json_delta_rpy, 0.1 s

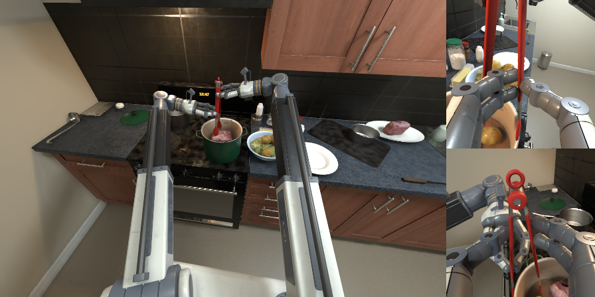R 727 123 426, 11 96 -24, 99 -13 -7, 26, tips 0 -22 146, 12 21 146, -12 22 147. L 703 150 338, 10 -97 -23, -99 -12 12, 0, tips 0 7 145, 12 -8 146, -12 -9 146. Camera 44 13 740, 72 10 -69, 14 -99 0

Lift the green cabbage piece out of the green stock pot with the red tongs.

{"right": {"grip": 0.18, "thumb": {"thumb_x": 0.0, "thumb_y": -2.8, "thumb_z": 0.1}}}
